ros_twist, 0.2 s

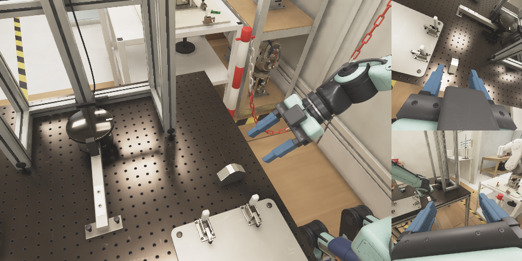R 237 -71 328, 48 86 -17, 88 -46 14, 94. L 208 387 119, 6 73 -68, 98 8 17, 58. Camera -100 674 596, 61 -25 -75, -33 -94 5

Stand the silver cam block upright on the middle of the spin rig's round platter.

right_twist: {linear: {x: 0.000, y: 0.000, z: 0.000}, angular: {x: 0.00, y: 0.00, z: 0.00}}
right_gripper: {position: 0.094}
left_twist: {linear: {x: 0.013, y: 0.025, z: -0.079}, angular: {x: 0.11, y: 0.47, z: -0.02}}
left_gripper: {position: 0.058}
